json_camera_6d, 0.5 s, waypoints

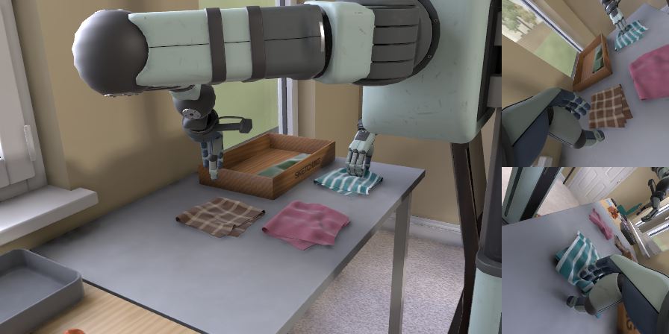R 317 14 1343, 1 95 30, -62 24 -75, 37, tips 13 15 104, 18 64 105, 3 65 105, -10 63 103. L -70 5 941, 5 91 41, -3 42 -91, 40, tips 12 -13 104, 18 -66 105, 3 -65 106, -10 -66 102. Base. Camera 1223, -4 -94 -33
{"right": {"position": [0.317, 0.014, 1.343], "rotation": [0.784, 0.177, -0.594, -0.620, 0.244, -0.746], "gripper": 0.037, "thumb": [0.013, 0.015, 0.104], "index": [0.018, 0.064, 0.105], "middle": [0.003, 0.065, 0.105], "ring": [-0.010, 0.063, 0.103]}, "left": {"position": [-0.070, 0.005, 0.941], "rotation": [0.998, -0.033, -0.046, -0.028, 0.415, -0.909], "gripper": 0.040, "thumb": [0.012, -0.013, 0.104], "index": [0.018, -0.066, 0.105], "middle": [0.003, -0.065, 0.106], "ring": [-0.010, -0.066, 0.102]}, "base": [0.000, 0.000, 0.000]}

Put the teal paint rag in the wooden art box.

{"right": {"position": [0.317, 0.016, 1.342], "rotation": [0.783, 0.176, -0.596, -0.621, 0.250, -0.743], "gripper": 0.028, "thumb": [0.013, 0.020, 0.104], "index": [0.018, 0.058, 0.105], "middle": [0.003, 0.058, 0.105], "ring": [-0.010, 0.059, 0.103]}, "left": {"position": [-0.070, 0.005, 0.942], "rotation": [0.998, -0.034, -0.046, -0.028, 0.415, -0.910], "gripper": 0.040, "thumb": [0.012, -0.013, 0.105], "index": [0.018, -0.066, 0.105], "middle": [0.003, -0.065, 0.106], "ring": [-0.010, -0.067, 0.102]}, "base": [0.000, 0.000, 0.000]}
